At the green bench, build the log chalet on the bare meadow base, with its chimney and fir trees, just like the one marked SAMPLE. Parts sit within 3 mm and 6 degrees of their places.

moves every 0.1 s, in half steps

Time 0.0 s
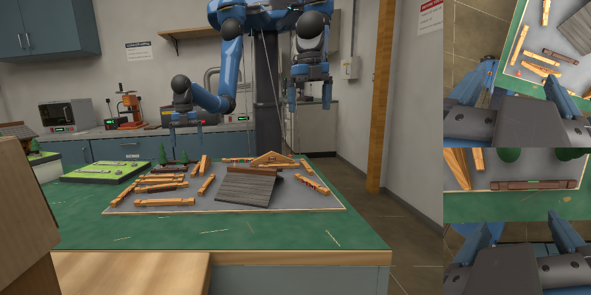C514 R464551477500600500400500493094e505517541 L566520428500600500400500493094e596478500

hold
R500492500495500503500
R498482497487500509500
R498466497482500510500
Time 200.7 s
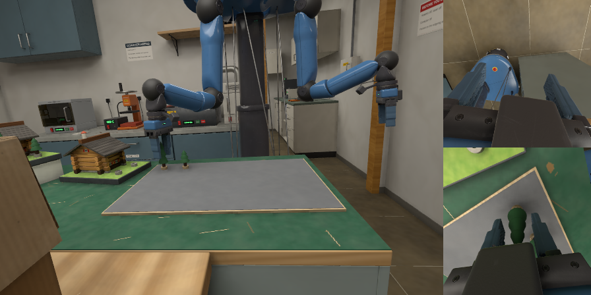C514 R444554454500600500544500590045e490508518 L657544475506600494464496407094e603508536

R500510500
R500504500
hold
hold
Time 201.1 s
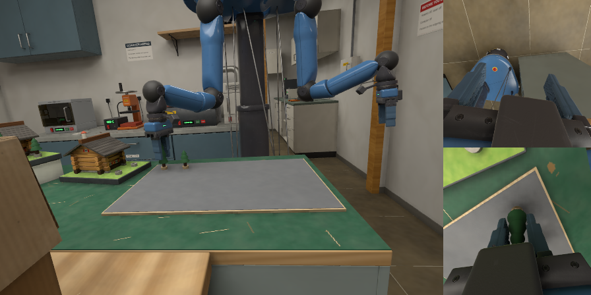C514 R444556454500600500544500590031e490508519 L657544475506600494464496407094e603508536

R500498500500500500469
hold
hold
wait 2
R498500501
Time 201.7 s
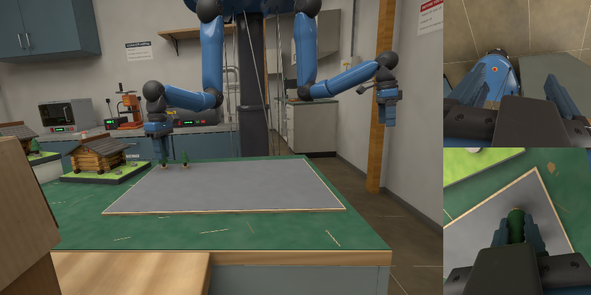C514 R444556454500600500544500590024e490508519 L657544475506600494464496407094e603508536

hold
R500500500
hold
R500498500
R500486500
R496474498
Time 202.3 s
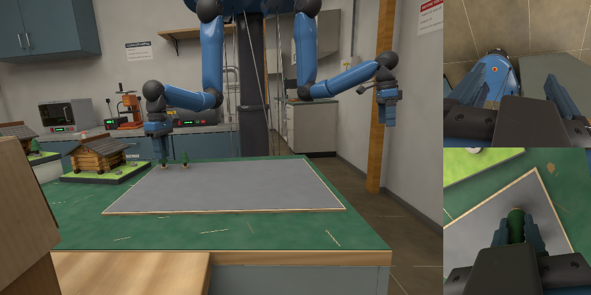C514 R444555454500600500544500590024e490508518 L657544475506600494464496407094e603508536

R478470490
R455472481
R431480470
R413488460
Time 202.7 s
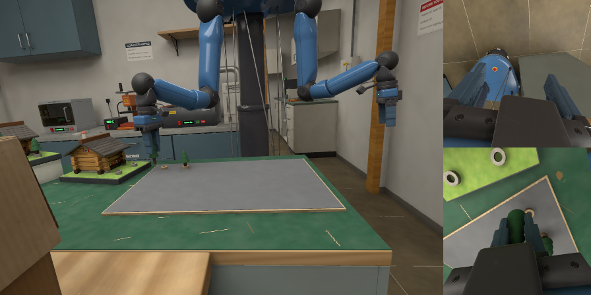C514 R435549450500600500544500590024e484506511 L657544475506600494464496407094e603508536

R407492457
R410494457
R424496465
R438496473
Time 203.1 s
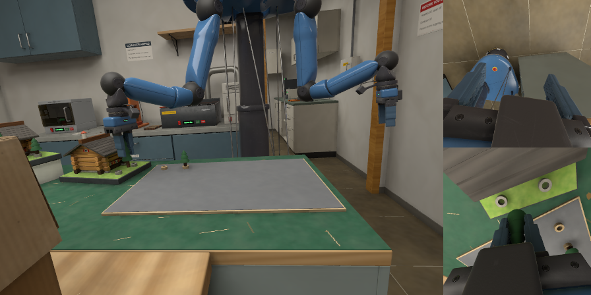C514 R415548441500600500544499590024e470501498 L657544475506600494464496407094e603508536

R459500483
R478502490
R491502496
hold
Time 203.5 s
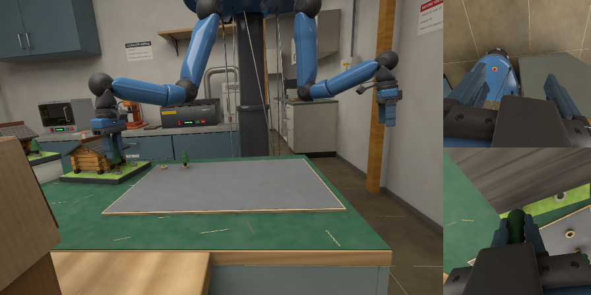C514 R409548439500600500544500590024e465498495 L657544475506600494464496407094e603508536

hold
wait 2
R502504499
R502508499
R501510502
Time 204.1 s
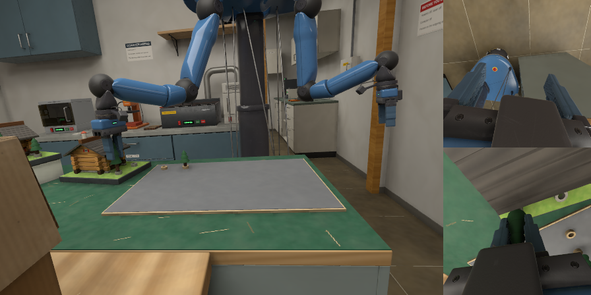C514 R409549438500600500544500590024e465498495 L657544475506600494464496407094e603508536

R501512502
hold
hold
hold
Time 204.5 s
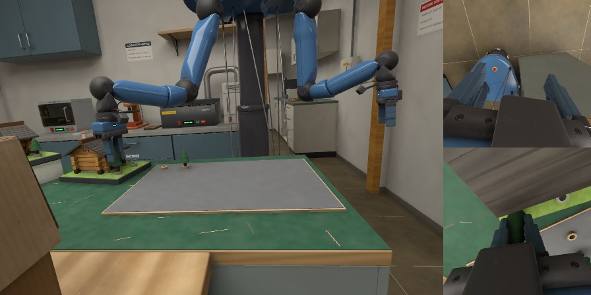C514 R409551439500600500544500590024e465498495 L657544475506600494464496407094e603508536

R500504500
R500508500
R500508500
R500506500
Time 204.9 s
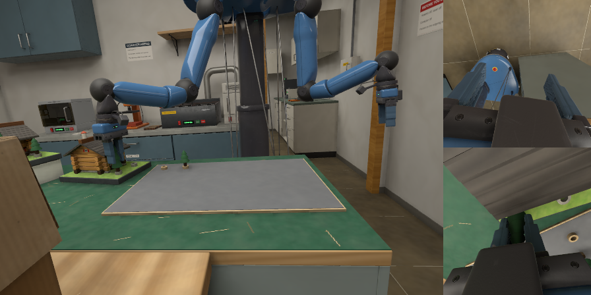C514 R409552438500600500544500590024e466498495 L657544475506600494464496407094e603508536

hold
hold
R500502500500500500515
hold
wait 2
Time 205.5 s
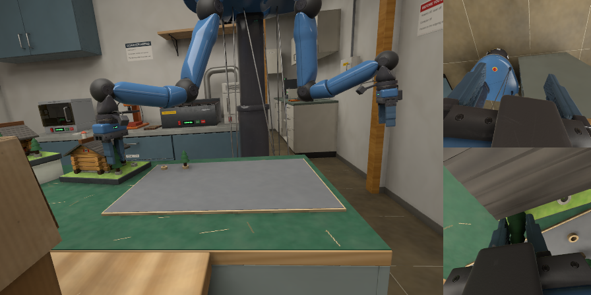C514 R409553438500600500544500590036e466498495 L657544475506600494464496407094e603508536

hold
hold
R500492500
R501478502
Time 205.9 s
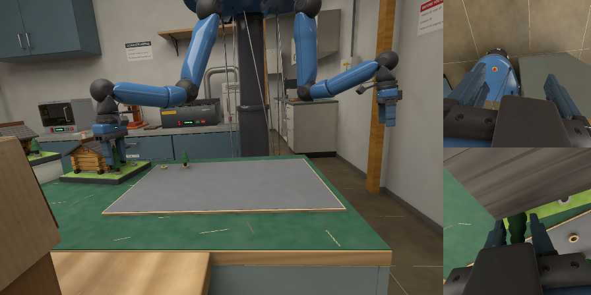C514 R409552438500600500544500590039e466498495 L657544475506600494464496407094e603508536

R511470495500498500500
R534470486500496500500
R562478478500492500500
R587486474500490500500
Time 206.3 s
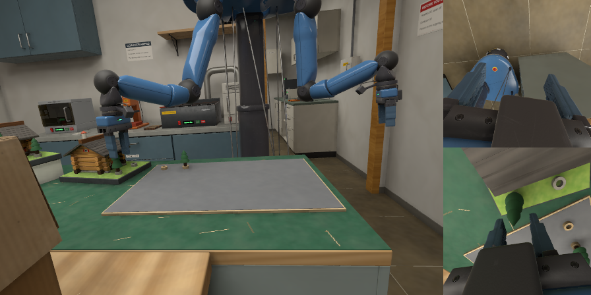C514 R416546436500600500541500591039e469499495 L657544475506600494464496407094e603508536

R603492480500488500513
R607492494500486500500
R605494512499486498500
R601494529501486497500
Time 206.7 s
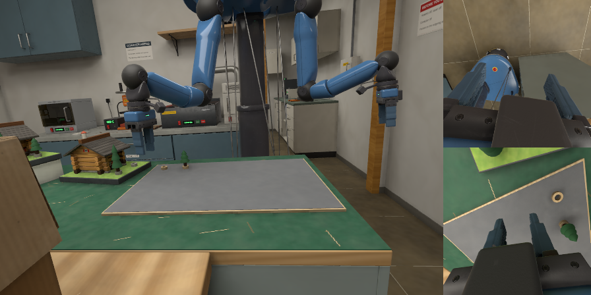C514 R440545434499600500531501595040e480504501 L657544475506600494464496407094e603508536

R594496548502486499500
R586502562500486500500
R573510568499488498500
R555516562501490497500
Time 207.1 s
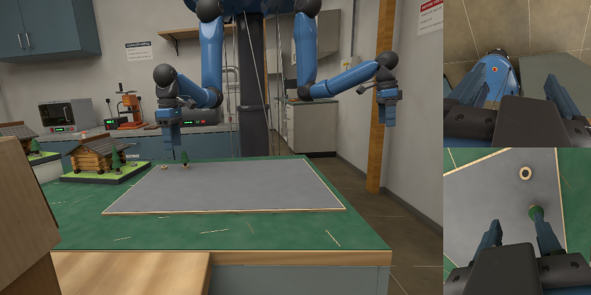C514 R457545444499600500523501597052e491508517 L657544475506600494464496407094e603508536

R535518544
R518520522
R507516507500498500500
hold
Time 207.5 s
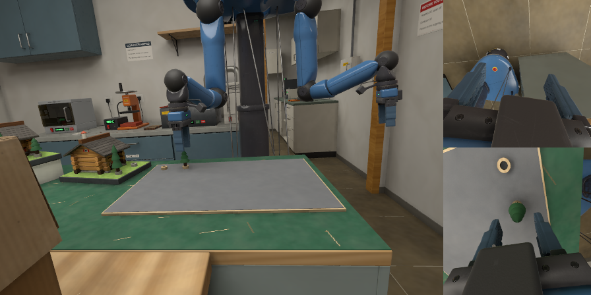C514 R464549452500600500519500598052e495508524 L657544475506600494464496407094e603508536

hold
hold
hold
R499512503
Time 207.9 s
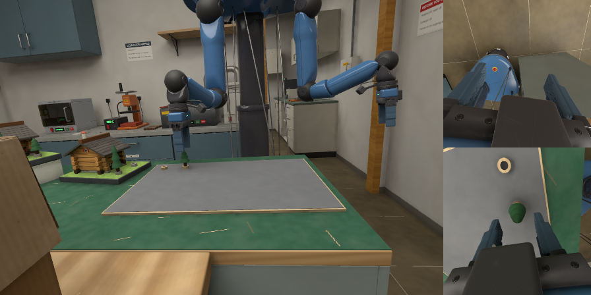C514 R464549452500600500518500598052e495508524 L657544475506600494464496407094e603508536

R500528500
R500542500
R500546500
R500540500
